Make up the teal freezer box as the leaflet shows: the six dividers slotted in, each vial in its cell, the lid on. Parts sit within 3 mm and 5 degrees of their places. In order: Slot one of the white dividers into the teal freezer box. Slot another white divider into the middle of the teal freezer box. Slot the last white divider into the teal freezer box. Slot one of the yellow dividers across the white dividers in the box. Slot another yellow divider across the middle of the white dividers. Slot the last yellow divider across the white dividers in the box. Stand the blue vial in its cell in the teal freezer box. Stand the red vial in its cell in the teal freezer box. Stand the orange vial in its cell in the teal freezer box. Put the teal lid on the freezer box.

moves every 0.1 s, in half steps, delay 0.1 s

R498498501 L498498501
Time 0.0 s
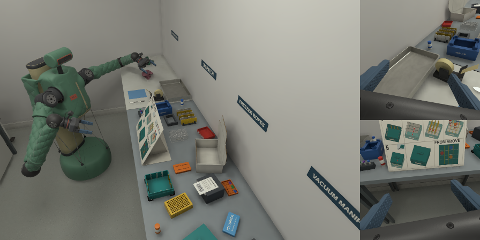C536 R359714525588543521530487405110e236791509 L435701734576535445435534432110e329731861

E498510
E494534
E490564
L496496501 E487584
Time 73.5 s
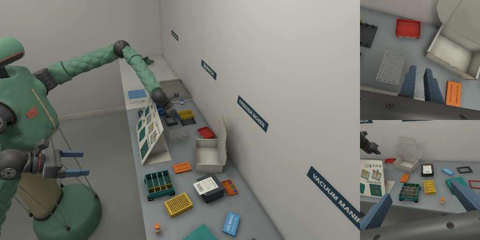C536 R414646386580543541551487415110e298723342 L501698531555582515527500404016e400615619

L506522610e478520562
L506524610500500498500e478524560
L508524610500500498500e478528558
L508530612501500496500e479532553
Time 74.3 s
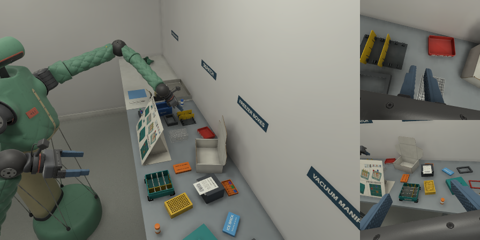C536 R414646386580543541551487415110e298723342 L505711575559579516526500404016e387622648

L512550597499500496500e488540530
L512556595e490548528
L511562591e488572532
L509562578500500498500e493572523
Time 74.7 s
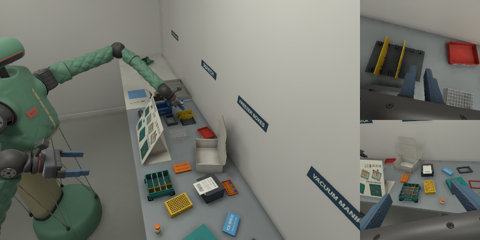C536 R414646386580543541551487415110e298723342 L508723595560579516526500404016e382630658

L508558568e499552510
L506542546502500498500
L502526528
L500510512
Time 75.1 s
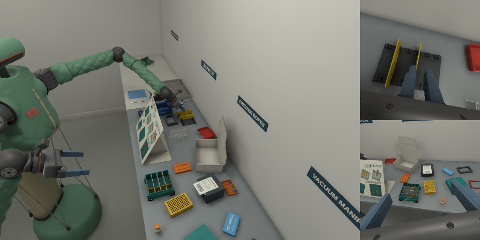C536 R414646386580543541551487415110e298723342 L510734607560578517527500404016e379639663

hold
hold
hold
hold
L508506503
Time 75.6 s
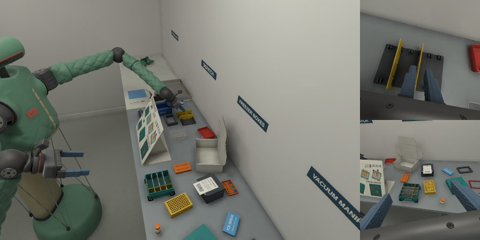C536 R414646386580543541551487415110e298723342 L510735608561578517527500404016e379641663

L519514507
L530526510500498498500
L536532511
L532534510
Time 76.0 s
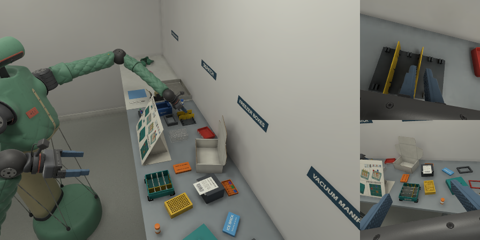C536 R414646386580543541551487415110e298723342 L515739609561577517527500404016e381643661

L521532507
L511528505e524524470
L505522505e519518475
L500510502e519514477
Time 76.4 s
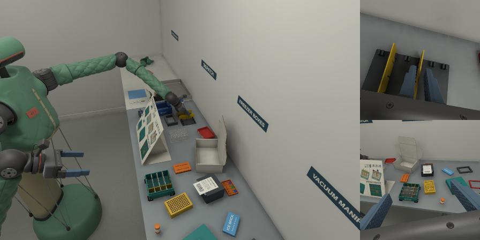C536 R414646386580543541551487415110e298723342 L520747611561577517527500404016e385647657

hold
hold
L498498502
L498498502500500500484
hold
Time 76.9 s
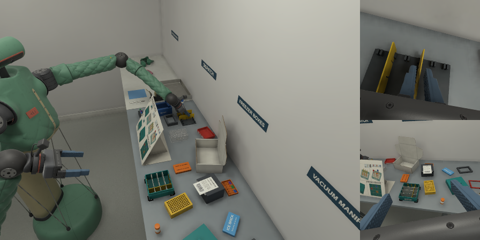C536 R414646386580543541551487415110e298723342 L520748611561577517527500404016e386648656

hold
hold
hold
hold
L498480502
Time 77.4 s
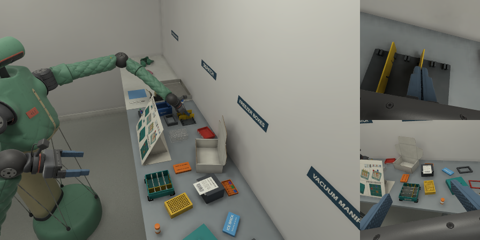C536 R414646386580543541551487415110e298723342 L520748611561577517527500404001e386648656

L498460500
L498432500
L495414495e500470498
L493404477e503460492
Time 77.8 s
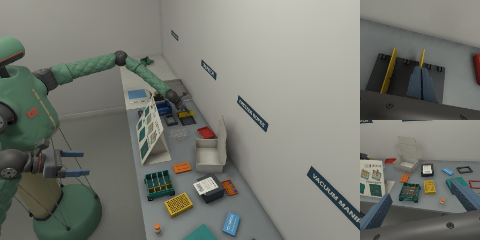C536 R414646386580543541551487415110e298723342 L520738610561577517527500404001e384645657

L489406453e508458483
L486416429e518466471
L484432415e525474462
L482444404e532480453
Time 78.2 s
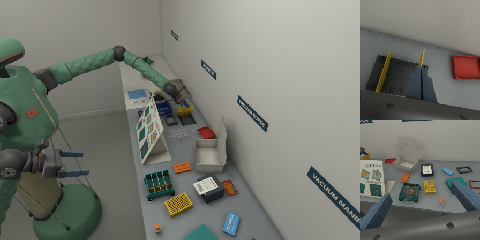C536 R414646386580543541551487415110e298723342 L518721599561577517527500404001e384635657

L481450398e535478447
L481458396e536482442
L483460395e539484436
L485466393e540486430
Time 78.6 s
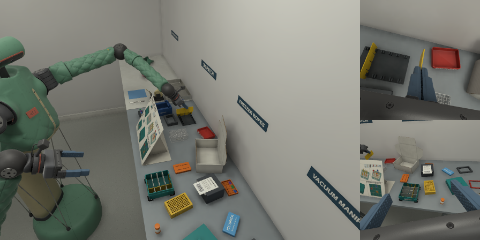C536 R414646386580543541551487415110e298723342 L515711578561577517527500404001e388629649

L485470393
L485472395
L487472391e541496419
L489474393e539492416
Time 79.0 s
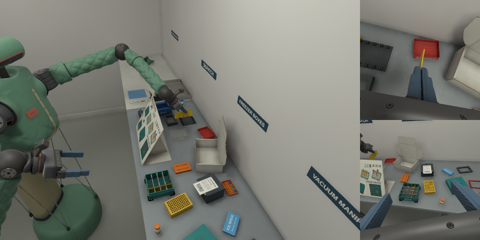C536 R414646386580543541551487415110e298723342 L512705555561577517528500404001e395625637

L488474391e538494412
L488476391e536498410
L490476390e535502406
L490476390e533502402
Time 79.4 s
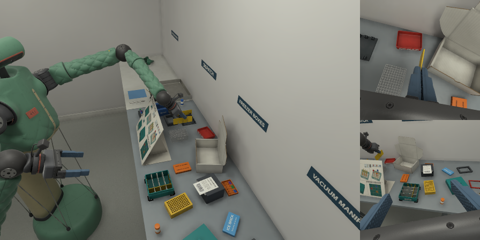C536 R414646386580543541551487415110e298723342 L510701532561577517527500404001e401622622

L491478392e529504403
L488480389e528508397
L487482393e524510400
L480486390e522512396
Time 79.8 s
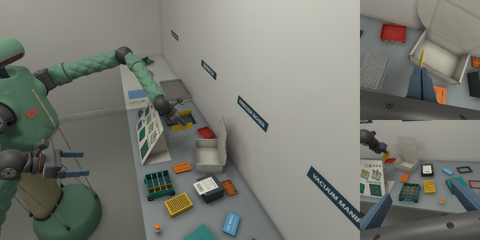C536 R414646386580543541551487415110e298723342 L509697509561577518528500404001e406621604

L475492393e518514398
L463502396e515520405
L455510399498502500500e513520407
L448520406
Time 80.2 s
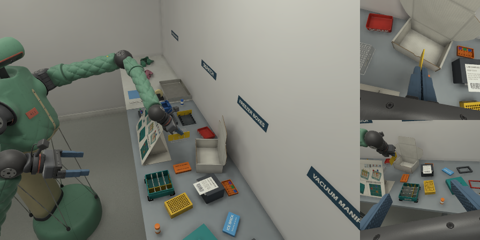C536 R414646386580543541551487415110e298723342 L503697486561577517527500404001e409621587

L442528407
L441536411
L442542417
L440548422e503538419
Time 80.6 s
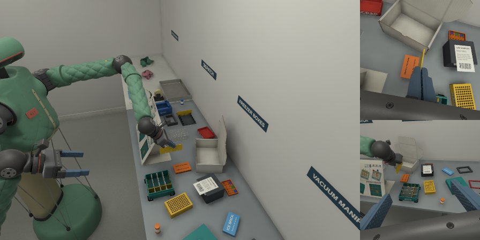C536 R414646386580543541551487415110e298722342 L492704467561578517527500404001e410624572

L441556426e500540417
L446562431
L449572437
L461576455
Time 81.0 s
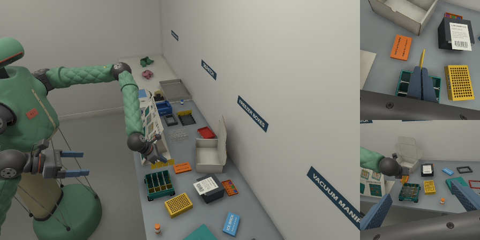C536 R414646386580543541551487415110e299722342 L480717451561578517527500404001e410630558

L473572469
L486558486
L491538495
L496516503
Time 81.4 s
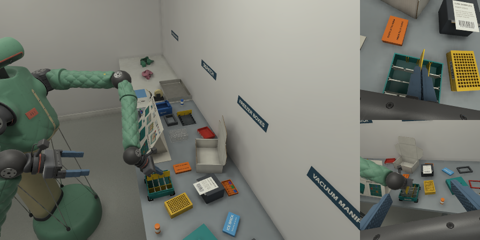C536 R414646386580543541551487415110e299722342 L476731445561578517527500404001e410639550

L498502502
hold
hold
L496508503
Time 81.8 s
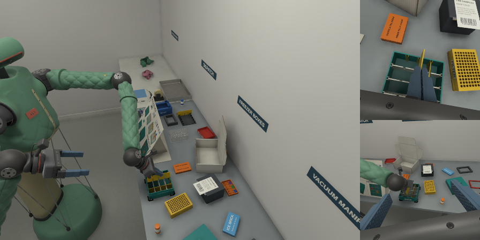C536 R414646386580543541551487415110e299722342 L476732444561578516527499404001e410641549

L497518505502500500500
L497524505
L496520503
L496522503e497528480
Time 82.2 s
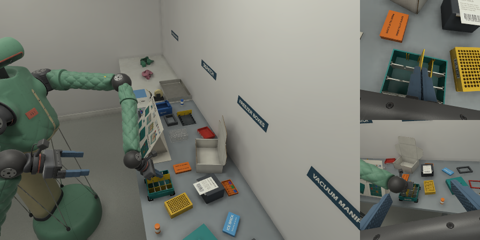C536 R414646386580543541551487415110e299722342 L475737445561577517527500404001e410643549

L498526502e497528476
L498532502
L498532502
L496532503
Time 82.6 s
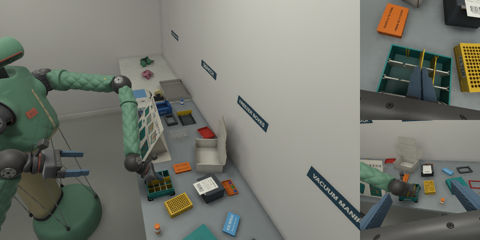C536 R414646386580543541551487415110e299722342 L475743445561577517527500404001e410646547

L498526502
L496514503
L496504503
hold
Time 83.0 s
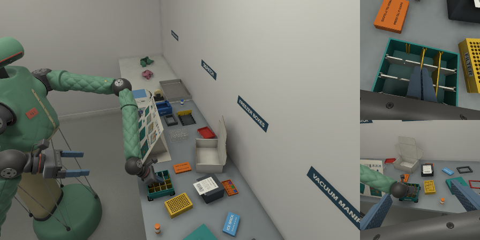C536 R414646386580543541551487415110e299722342 L475748445561577517527500404001e410650546

hold
L498498502500500500515
hold
hold
hold
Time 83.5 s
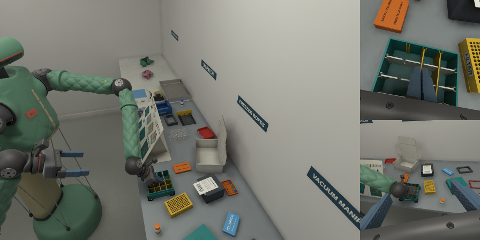C536 R414646386580543541551487415110e299722342 L475748445561577517527500404011e410650546

hold
hold
L496480503
L498460502
L503432508
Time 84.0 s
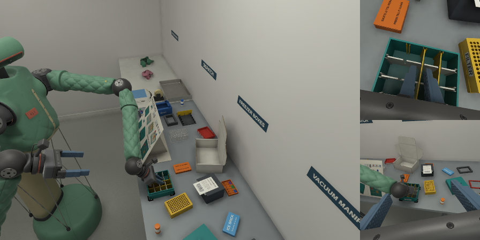C536 R414646386580543541551487415110e299722342 L475747445561577517527500404016e410650546

L510412515
L524400527e500452514
L536402539
L548406552
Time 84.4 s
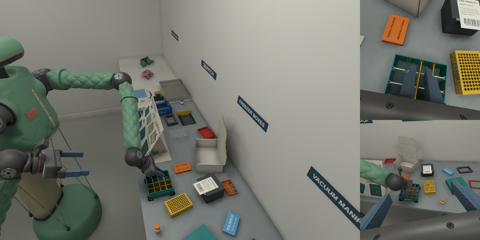C536 R414646386580543541551487415110e299722342 L478732447561577517527500404016e410640551

L553414561
L554426569
L557432575
L558438583
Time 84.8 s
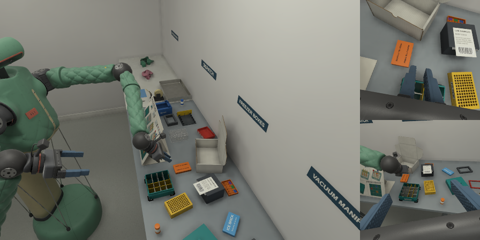C536 R414646386580543541551487415110e299722342 L488714459561577517527500404016e411630562

L557446585e500486542
L557452591
L555458591
L553466600
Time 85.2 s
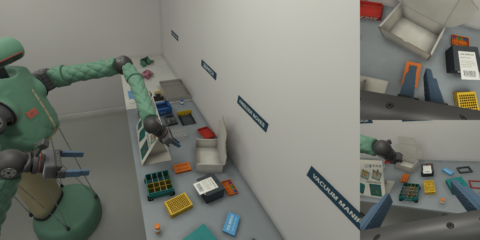C536 R414646386580543541551487415110e298722342 L501703475561577517527500404016e410624575

L549472600
L547476604e495504551
L543480605e495506549
L537486606e493508551
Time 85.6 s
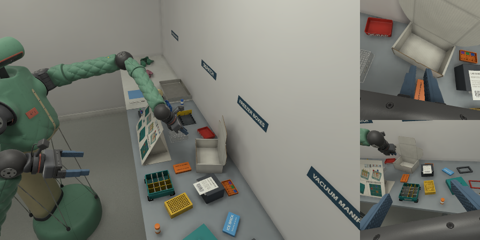C536 R414646386580543541551487415110e298723342 L512698496561578517527500404016e409623590

L534492610
L530498611500500498500
L527502615
L520508614e490520556
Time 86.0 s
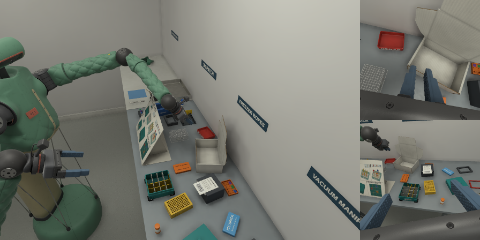C536 R414646386580543541551487415110e298723342 L520696518561577517527500404016e406623605

L516510615500500498500e488516554
L510514614
L504518615502500498500
L500522611
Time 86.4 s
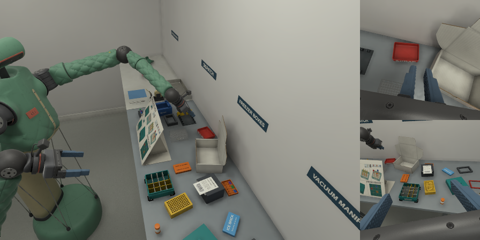C536 R414646386580543541551487415110e298723342 L524699542562577517527500404016e402624620

L498526611500498498500e480522555
L492530612500500498500e480524555
L487530609501500496500e476522556
L481536610e476530556
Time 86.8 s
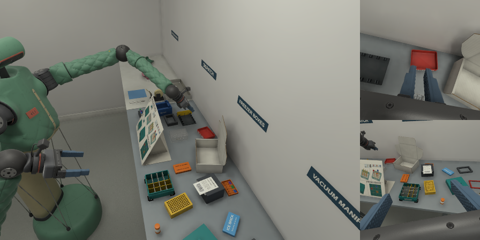C536 R414646386580543541551487415110e298723342 L524705564563576517527500404016e396627635

L478536604e475530552
L476540604500500498500e473532552
L472542601e471528551
L466546602500500498500e469530551
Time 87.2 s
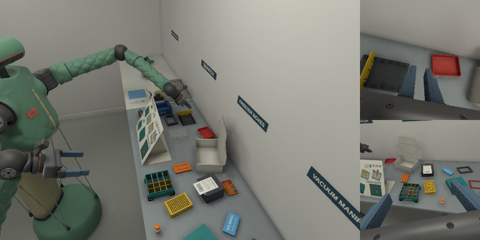C536 R414646386580543541551487415110e298723342 L520713586564574518527500404016e388631650

L463548598e467530549
L459552597500500498500e466532547
L457552593
L455550583
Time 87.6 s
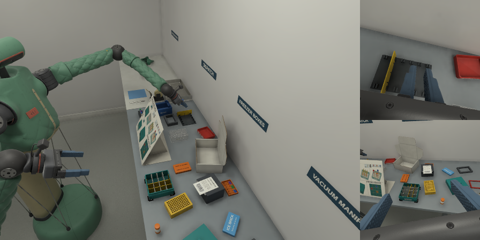C536 R414646386580543541551487415110e298723342 L513723606565574518527500404016e379636663

L461546568
L470538547502500498500
L482526527e500516502
L490512512e509506493
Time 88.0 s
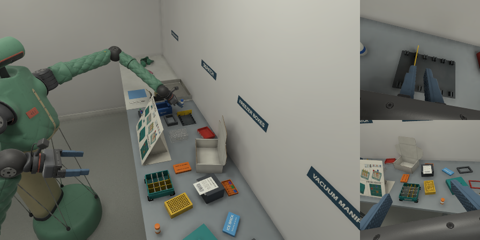C536 R414646386580543541551487415110e298723342 L505733621566573518527500404016e370642673

hold
hold
hold
hold
